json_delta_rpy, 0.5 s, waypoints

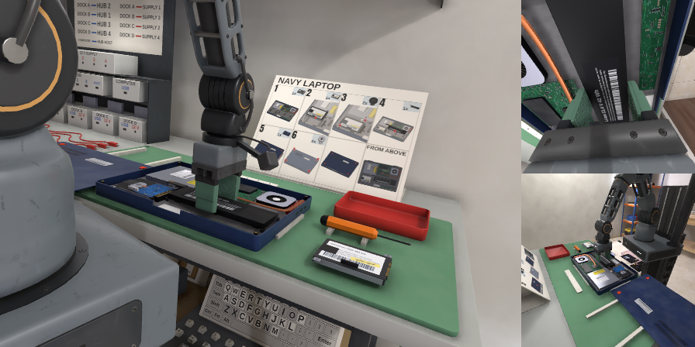R 423 89 38, 0 1 -100, -98 -19 0, 58. Base. Camera -6 -317 257, 78 57 -27, 62 -78 12

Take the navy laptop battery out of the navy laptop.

{"arm": {"position": {"x": -8.2, "y": 59.8, "z": 33.4}, "grip": 0.51}, "base": {"forward": 0.1, "left": 0.0, "turn_left": 0.0}}
